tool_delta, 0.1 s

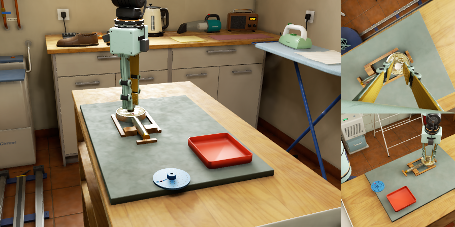R -124 399 1123, 0 100 0, 31 0 95, 38. Camera 483, 1 37 93, 100 -2 0

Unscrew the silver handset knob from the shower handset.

R500500500500500542500
